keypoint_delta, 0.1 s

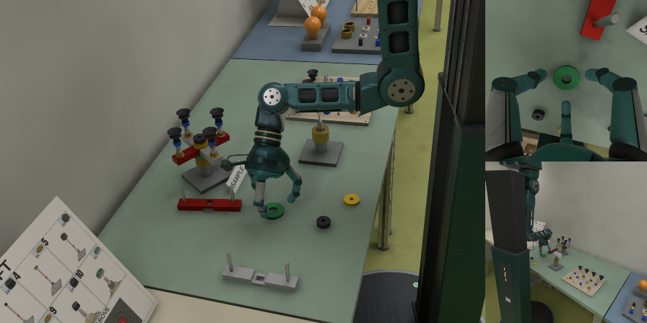R -33 839 985, 0 100 0, 41 0 91, 71, tips 0 -44 152, 38 22 152, -38 22 152. Base. Camera 877, -7 59 81, 99 12 0

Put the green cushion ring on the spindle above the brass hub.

R500515501503500508496500492t500505500i497498500m503498500 B500500500
